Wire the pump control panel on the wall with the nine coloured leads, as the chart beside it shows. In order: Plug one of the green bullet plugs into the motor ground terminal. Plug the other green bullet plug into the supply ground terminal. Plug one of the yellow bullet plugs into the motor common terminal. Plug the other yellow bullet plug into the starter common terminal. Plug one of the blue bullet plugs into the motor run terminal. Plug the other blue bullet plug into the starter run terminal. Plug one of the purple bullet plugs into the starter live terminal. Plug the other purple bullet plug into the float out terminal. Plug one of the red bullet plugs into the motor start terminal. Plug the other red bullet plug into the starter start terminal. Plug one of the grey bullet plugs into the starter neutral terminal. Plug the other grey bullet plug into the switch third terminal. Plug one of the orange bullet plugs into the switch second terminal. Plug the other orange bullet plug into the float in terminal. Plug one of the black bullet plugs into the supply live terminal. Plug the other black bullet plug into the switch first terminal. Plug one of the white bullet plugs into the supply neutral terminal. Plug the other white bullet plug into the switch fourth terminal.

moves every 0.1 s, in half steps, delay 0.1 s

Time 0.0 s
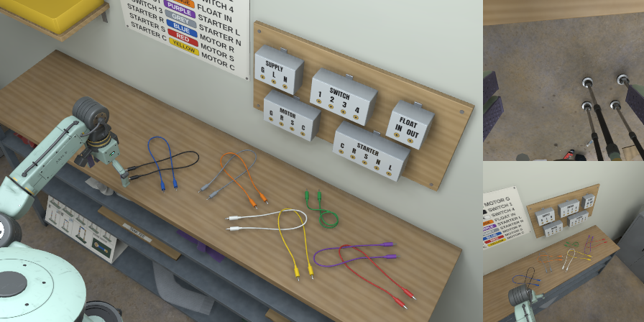C549 R400804498500600500578500437120e350769427

hold
B504501501
B513503503
B526506505
B539508507
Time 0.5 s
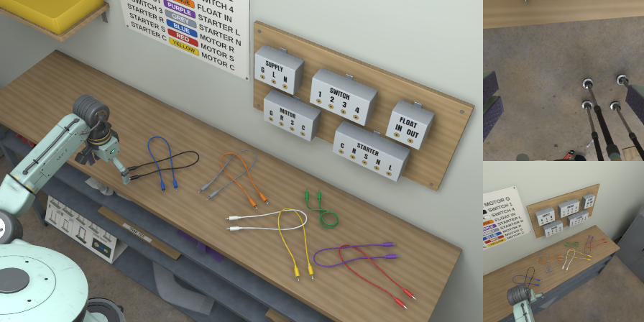C549 R400803503500600500578500437120e352769431

B550511510
B557513512
B561514512
B561513512
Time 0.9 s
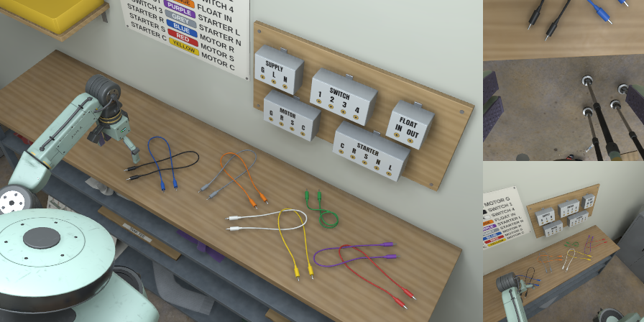C549 R405804525500600500580500440120e359769452

B559513512
B554512511
B545510509
B534508507
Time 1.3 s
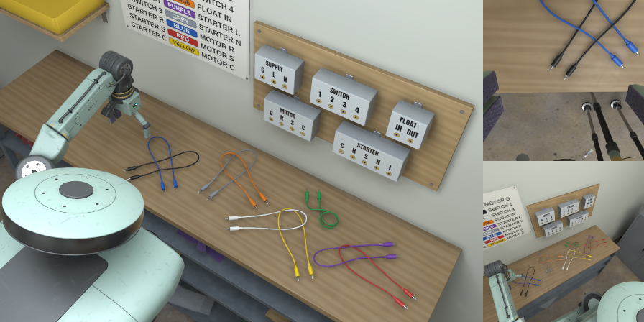C549 R410804548500600500582500443120e366769473

B522505505
hold
hold
hold
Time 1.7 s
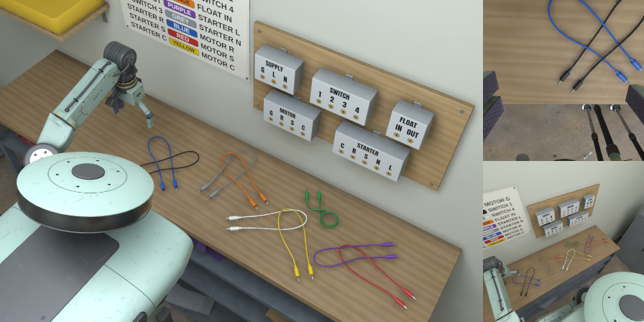C549 R410804553500600500582500443120e367769478

hold
hold
hold
hold
R500496500
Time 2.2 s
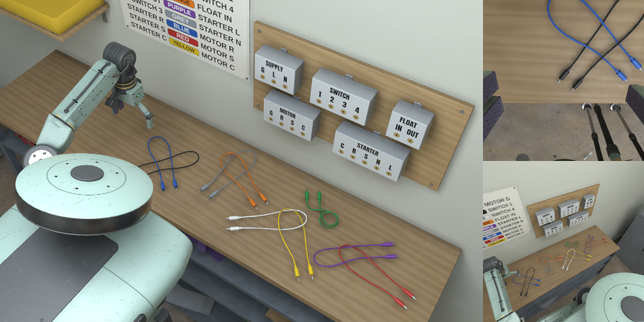C549 R410804553500600500582500443120e367769478

R500482500e500482500
R500466500e500464500
R500460500e500458500
R500468500e498468501
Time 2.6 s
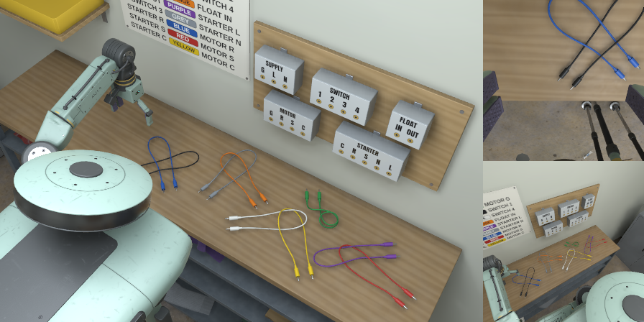C549 R410798553500600500582500443120e367762478

R500482500e500480500
hold
hold
hold
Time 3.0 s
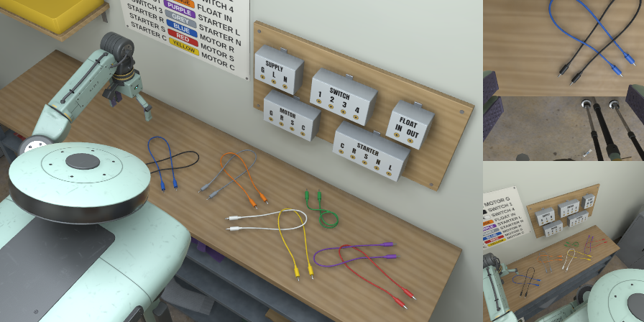C549 R410795553500600500582500443120e367760478

hold
hold
E489505
E467515
E444526
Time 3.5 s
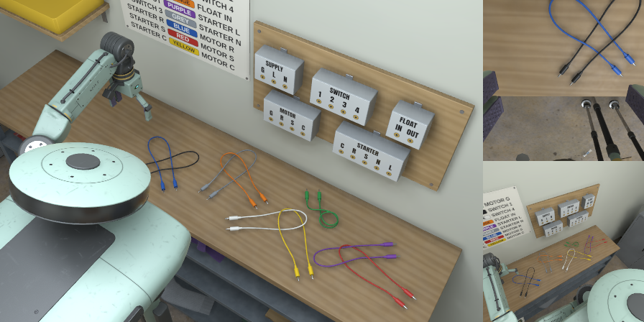C549 R410795553500600500582500443120e367760478

E437529
E452522
hold
hold
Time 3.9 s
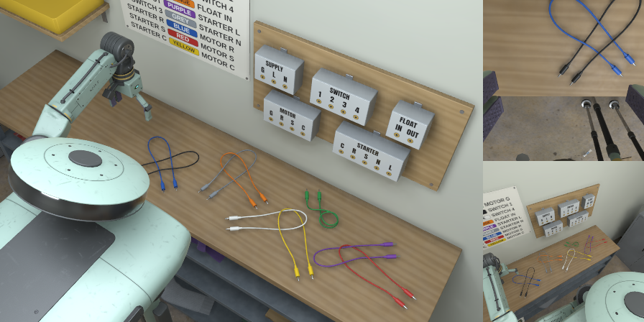C549 R410795553500600500582500443120e367760478

hold
hold
hold
hold
R518504490500498500460
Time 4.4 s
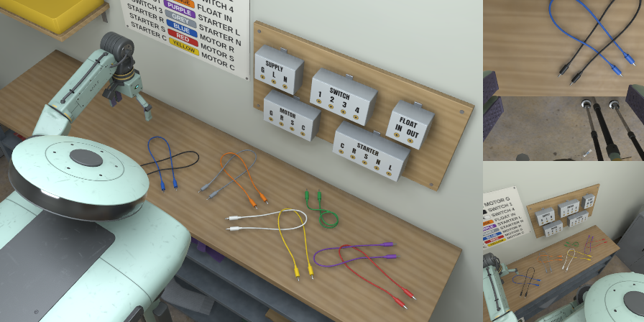C549 R410795553500600500582500443120e367760478

R541508481502494499460
R571514466503490500460e503494500
R596518453503488500460e508488504
R613522444503486497460e513486510
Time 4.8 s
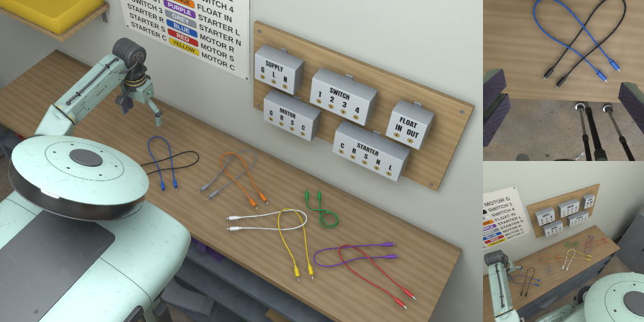C549 R424798546500600502586501449101e368759478

R620524441503484497460e519504526
R623524441502484496460e526514541
R624526440502484496460
R622524440502484496500e547498547
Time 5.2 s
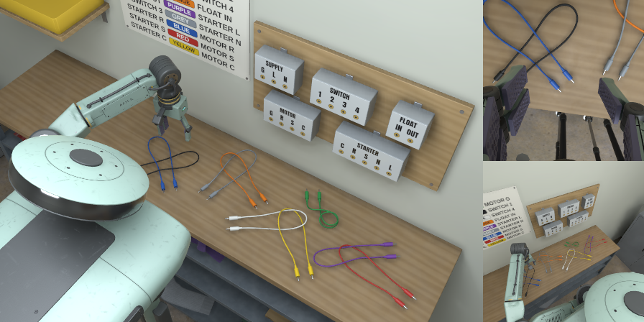C549 R451803533501600504592501460064e374759485

R620524441503484497500e556510557
R624524440502484496500
R621524442502484496500e577514563
R620524441503484497500e587510560
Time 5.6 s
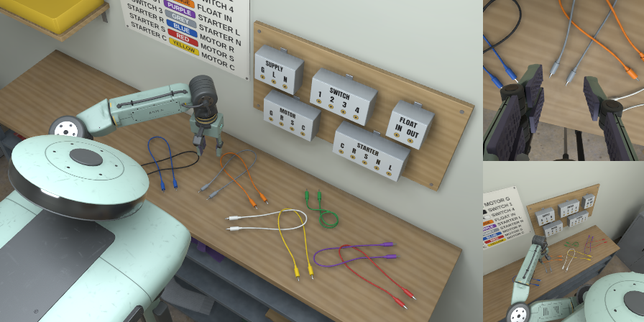C549 R476809520501600507596501471043e388760497

R623524441503484497500e600514560
R623524441502484496500e609514555
R623524441503484495500
R619524442503484495500e618502531
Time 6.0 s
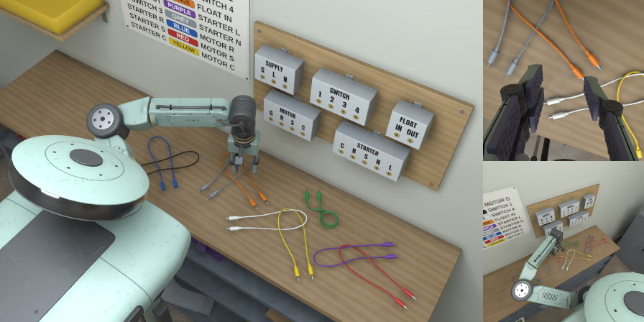C549 R503814507502600509599499483043e412761509

R619524442502484496500e627522529
R618526448502484496500
R613526457503486497500
R595526485503490497500
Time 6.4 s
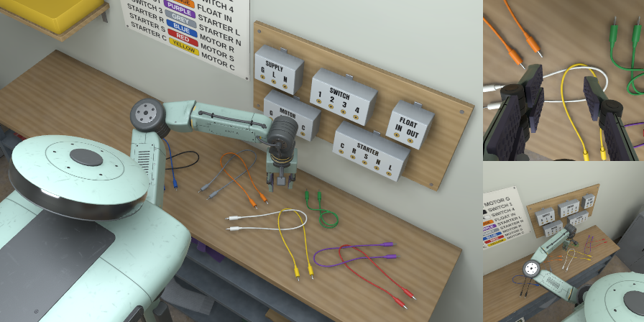C549 R528819496502599511600498494043e439764512

R581530516502494496500
R560532546e541518499
R549530561e531518500
R532522554
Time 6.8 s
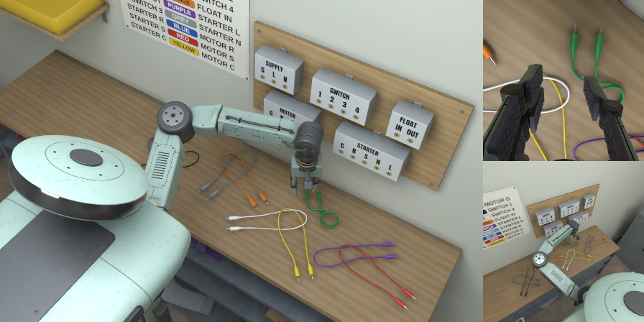C549 R542826503503599512600497497043e452768512

R521514537
R510508521
hold
hold
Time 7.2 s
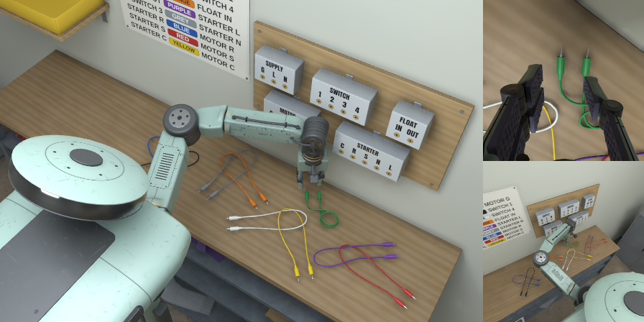C549 R545828508503599512600497497043e454770512

hold
R499510498500500500479
R499524496501502502500
R496542493501504504500
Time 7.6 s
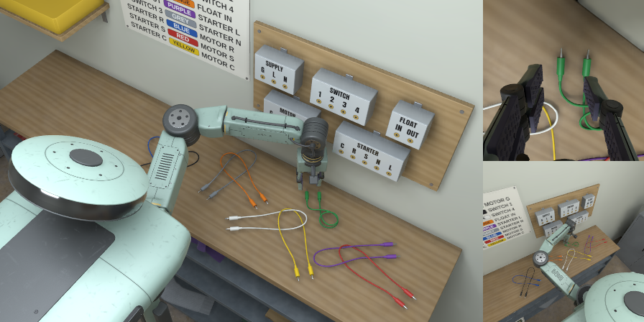C549 R545830507503599512600497496039e454771512

R497558490501506504500e504522505
R498562491500506503500e508522504
R498554494500504503500
R497542497
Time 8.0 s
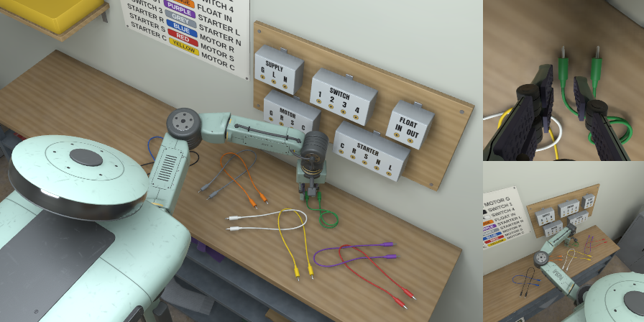C549 R545843506501599512600500493022e455776513

R499532498
R500520500
R500512500
hold
